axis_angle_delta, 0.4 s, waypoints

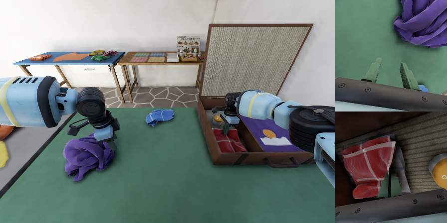R 589 -342 845, -24 1 -97, 97 1 -24, 3. L 437 225 970, 0 0 -100, 94 35 0, 45. Base. Head 0 41. Camera 169 0 1377, 75 0 -66, 0 -100 0

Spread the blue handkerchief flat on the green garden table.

right position: 3.7 0.0 -0.3; rotation: 0.02 -1.00 0.00 12.1; gripper: 2.8
left position: 0.0 0.0 0.0
base: 0.0 0.0 0.0
head: 0.0 0.1
